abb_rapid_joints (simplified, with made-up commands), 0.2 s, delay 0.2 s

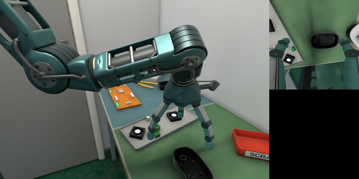R joints 26 23 82 36 -94 107, 505 -144 912, -2 -6 -100, -61 -79 6, 148, tips 0 -84 153, 73 42 153, -73 42 153. Torso joints 779. Base. Camera 277 -434 1210, 30 85 -43, 94 -35 -4
MoveAbsJ [25.7,23.1,81.8,35.5,-94.2,107.3], v10, fine, tool0;
g_MoveTo 147.8;
Set_thumb [0.0,-84.2,152.5];
Set_index [72.7,42.0,152.6];
Set_middle [-72.7,42.0,152.6];
Set_torso [779.0];
Set_base [0.0,0.0,0.0];

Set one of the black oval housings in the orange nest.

MoveAbsJ [17.6,13.4,97.8,24.1,-79.4,143.6], v400, fine, tool0;
